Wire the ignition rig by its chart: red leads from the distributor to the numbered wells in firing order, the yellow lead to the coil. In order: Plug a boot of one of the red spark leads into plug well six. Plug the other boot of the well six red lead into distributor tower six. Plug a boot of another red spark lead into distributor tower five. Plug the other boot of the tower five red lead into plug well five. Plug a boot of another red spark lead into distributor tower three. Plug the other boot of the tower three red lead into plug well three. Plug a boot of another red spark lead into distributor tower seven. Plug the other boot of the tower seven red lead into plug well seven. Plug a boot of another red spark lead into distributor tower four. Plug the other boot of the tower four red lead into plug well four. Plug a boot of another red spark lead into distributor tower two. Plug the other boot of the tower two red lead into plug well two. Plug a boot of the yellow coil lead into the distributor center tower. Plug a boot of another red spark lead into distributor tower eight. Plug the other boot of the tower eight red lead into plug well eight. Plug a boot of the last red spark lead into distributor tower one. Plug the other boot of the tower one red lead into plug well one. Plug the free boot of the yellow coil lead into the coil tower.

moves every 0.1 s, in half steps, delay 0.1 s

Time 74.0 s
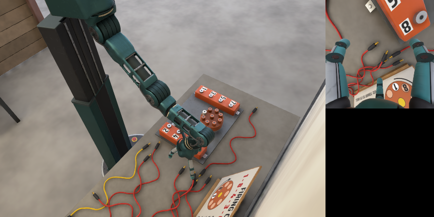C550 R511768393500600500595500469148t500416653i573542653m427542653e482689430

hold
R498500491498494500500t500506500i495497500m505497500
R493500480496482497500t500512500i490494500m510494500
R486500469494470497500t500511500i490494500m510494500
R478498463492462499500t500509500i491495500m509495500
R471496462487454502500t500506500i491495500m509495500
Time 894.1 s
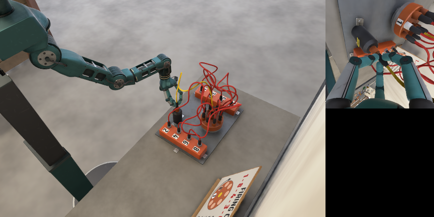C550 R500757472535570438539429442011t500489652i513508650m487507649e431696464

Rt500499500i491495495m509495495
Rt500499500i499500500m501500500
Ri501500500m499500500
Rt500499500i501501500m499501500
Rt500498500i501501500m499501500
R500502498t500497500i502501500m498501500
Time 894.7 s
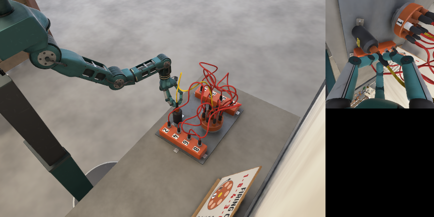C550 R500757472535570438539429441015t500487652i515509651m485508650e431696464

Rt500497500
Ri502501500
Rt500497500
Rt500495500i501500501m499501501
R500496500i500500501m499501502
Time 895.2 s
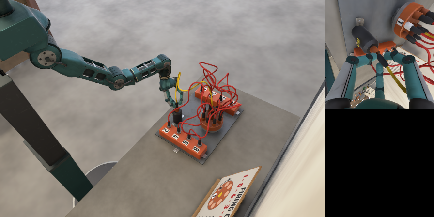C550 R500757472534570438539429441021t500483652i518510651m484509650e431696464

R500488498501504496500i500500501
R501480496503506494500
R503478496503506494500
R502482498503504496500
hold
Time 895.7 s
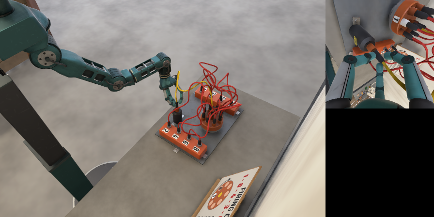C550 R501753471535570438535429439025t500479652i518510652m482510652e430697463

R500498500500502498500
Ri500500501
R500500500500500500500
hold
hold
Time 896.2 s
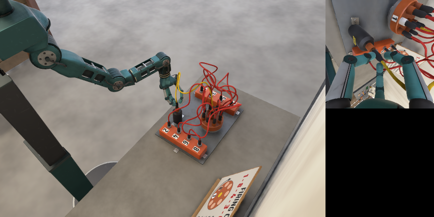C550 R501753471535570438534429438025t500479652i518510653m482510652e430697463

hold
Ri501500500
hold
hold
hold
hold
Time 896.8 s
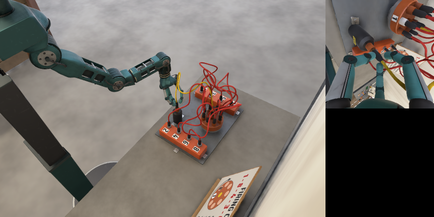C550 R501753471535570438534429438025t500479652i518511653m482510652e430697463

Ri500500499
hold
hold
Ri487492496m513492496
Ri481489489m519489489
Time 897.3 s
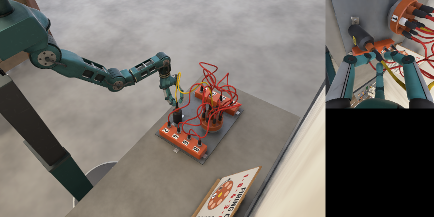C550 R501753471535570438534429438025t500479652i518511652m482510652e430697463

Ri482489489m518489489
Ri482490487m518490487
Rm518490487
R500500502
hold
hold
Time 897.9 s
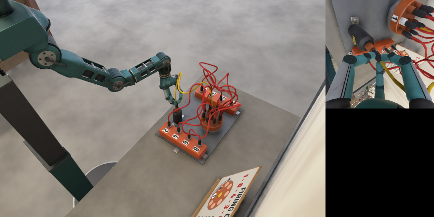C550 R501753471534570438534429438013t500479652i511506649m490506649e430697463

hold
R503504496
R506510491
R504516489
R504522491
R504530491
R504534491
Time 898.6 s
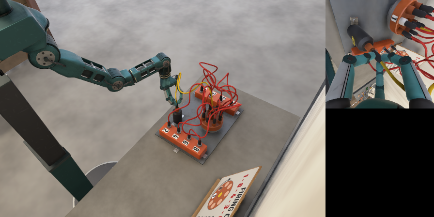C550 R501753471535570438533429438013t500479652i511506649m490506649e431697462

R504534491
R504528491
R501520494
R499510496
R501506496
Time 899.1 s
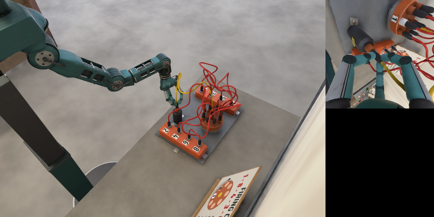C550 R501754471535570438533429438013t500479651i511506649m490506648e431697462

R501504496
R498502498
hold
hold
R503504496
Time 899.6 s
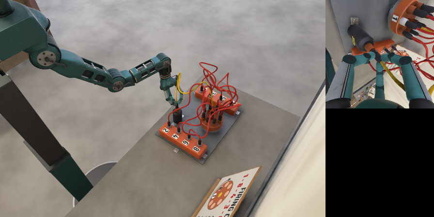C550 R501754471535571438534429438014t500478652i511506649m490506649e430697462

R503504494
R503510493
R504518491
R500522490
R496526487
R499528486
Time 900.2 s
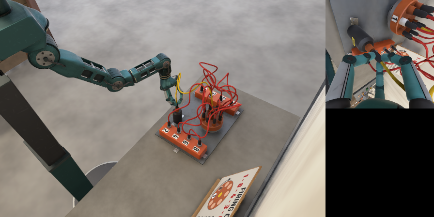C550 R501754470535571439533429438014t500479652i511506649m490506648e431697462

R503530486
R507524487
R509522485
R512522490
R513522494
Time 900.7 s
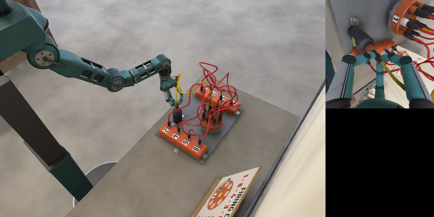C550 R501755470535571439534430438014t500479651i511506648m490506648e431697462

R511522496
R509522498
R504522499
R500520498
R501512496
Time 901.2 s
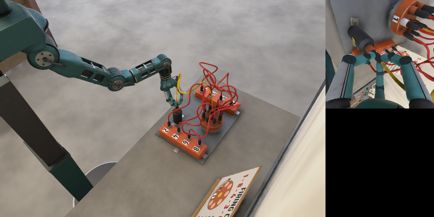C550 R502755470535571438534429438014t500479651i511506648m490506649e432696463

R501502496
R501498496
R500496498
R500496498
R500496498
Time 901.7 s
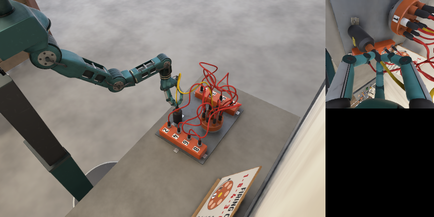C550 R501755470534571438534430438014t500478652i510506649m490506649e430697462

hold
Rt500502500
Rt500499500i504503502m497502501
Ri513507504m486508504
Ri514508505m485509505
Ri513507504m489506503
Ri508504502m498501501
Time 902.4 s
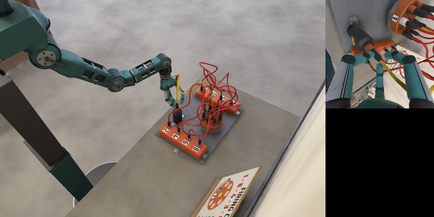C550 R501754470535571438534429438033t500476652i522512653m478512653e430697462

Rm502499499
Rt500501500i501500500m503498499
Ri499499499
Ri497498499
R500498500t500496500i500500499m497502500
R497490506500498500500t500489500i506503499m492505500
R491478515500496502500t500482500i513507499m487507500
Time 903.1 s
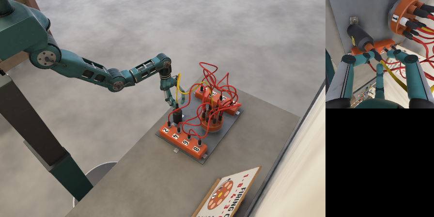C550 R501754470535570438534429438035t500476652i525514653m479512652e430697462

R485468526497494504500t500482500i518510498m485509500
R481460535497494504500t500484500i522512498m484509500
R475454546498490502500t500485500i523513497m484509500
R467454555496484499500t500484500i518511499m484509500
R460456560491476496500t500483500i511506501m483510500
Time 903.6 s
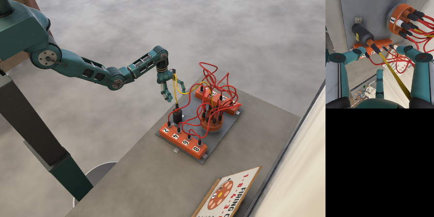C550 R498745478537570439539429441086t500450653i549528651m459524653e429697465

R458462563485470493500t500483500i508505502m483510500
R453474566479466492500t500485500i509505502m484509500
R451488566476462489500t500482500i512507501m484509500
R451498564471460491500t500489500
R454504561469462492500t500491499
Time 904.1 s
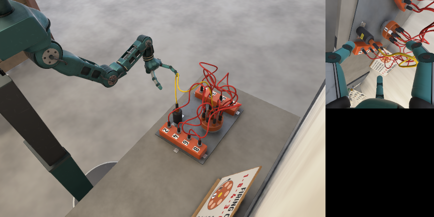C550 R487737495558559443547419465138t500424653i568539653m433539653e418699473

R458506551471466494500
R464508542472470497500t500498500
R469510533474474497500
R476508528478478498500
R482508521484482499500
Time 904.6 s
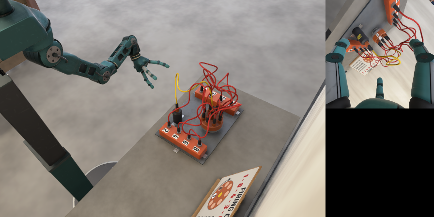C550 R477738507577541451548412502148t500415653i573542653m427542653e409700479

R487506516488488500500
R493504507494494499500
R497502504498498500500
hold
hold
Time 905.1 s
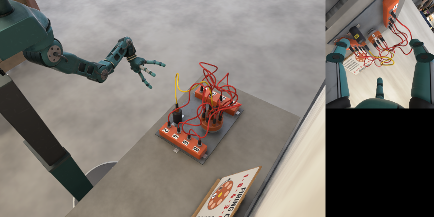C550 R474739511582536455547413515148t500415653i573542653m427542653e406700481

R500500498
hold
hold
hold
hold
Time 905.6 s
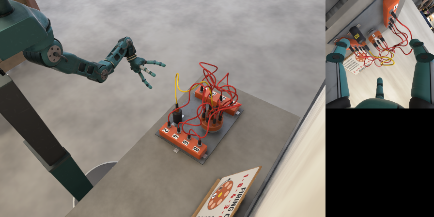C550 R474739511582536455547413515148t500415653i573542653m427542653e406700481

hold
hold
hold
hold
hold
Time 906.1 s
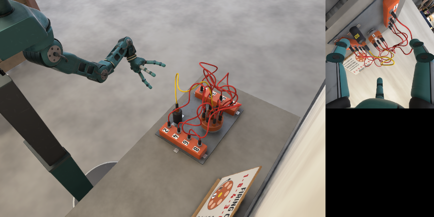C550 R474739511581536455547413515148t500415653i573542653m427542653e406700481

done
